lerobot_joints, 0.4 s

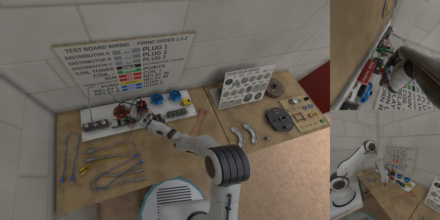R joints -4 41 123 114 78 93, 698 189 90, 95 11 -30, -10 99 5, 0, tips 25 53 155, 26 78 157, 9 64 89, -15 61 79, -31 60 72. Torso joints 539. Base. Camera 300 244 989, 42 -14 -89, -9 -99 11
{"j1.pos": -3.8, "j2.pos": 41.3, "j3.pos": 122.5, "j4.pos": 113.7, "j5.pos": 77.6, "j6.pos": 92.6, "grip.pos": 0, "thumb_x.pos": 24.9, "thumb_y.pos": 52.7, "thumb_z.pos": 154.6, "index_x.pos": 26.0, "index_y.pos": 77.8, "index_z.pos": 157.1, "middle_x.pos": 9.4, "middle_y.pos": 64.0, "middle_z.pos": 88.5, "ring_x.pos": -14.7, "ring_y.pos": 61.2, "ring_z.pos": 79.1, "little_x.pos": -31.3, "little_y.pos": 59.6, "little_z.pos": 72.0, "t1.pos": 539.4, "forward.pos": 0.0, "left.pos": 0.0, "turn_left.pos": 0.0}

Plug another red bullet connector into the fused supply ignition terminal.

{"j1.pos": -3.7, "j2.pos": 42.3, "j3.pos": 122.3, "j4.pos": 113.6, "j5.pos": 78.6, "j6.pos": 91.6, "grip.pos": 0, "thumb_x.pos": 25.7, "thumb_y.pos": 58.8, "thumb_z.pos": 151.7, "index_x.pos": 27.0, "index_y.pos": 72.5, "index_z.pos": 154.1, "middle_x.pos": 9.4, "middle_y.pos": 64.6, "middle_z.pos": 88.7, "ring_x.pos": -14.6, "ring_y.pos": 61.4, "ring_z.pos": 79.0, "little_x.pos": -30.5, "little_y.pos": 59.7, "little_z.pos": 71.9, "t1.pos": 539.4, "forward.pos": -0.1, "left.pos": -0.3, "turn_left.pos": 0.0}
